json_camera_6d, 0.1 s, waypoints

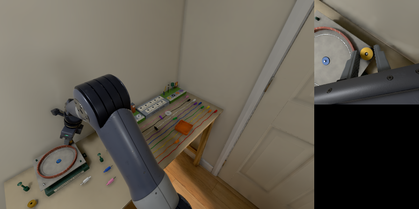R -434 170 687, -47 71 52, -6 -62 78, 31. Base. Camera 1428, 0 -79 -62
{"arm": {"position": [-0.434, 0.170, 0.687], "rotation": [-0.880, -0.338, -0.334, -0.060, -0.618, 0.784], "gripper": 0.031}, "base": [0.000, 0.000, 0.000]}

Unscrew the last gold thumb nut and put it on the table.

{"arm": {"position": [-0.434, 0.170, 0.685], "rotation": [-0.869, -0.459, -0.184, 0.159, -0.611, 0.776], "gripper": 0.032}, "base": [0.000, 0.000, 0.000]}
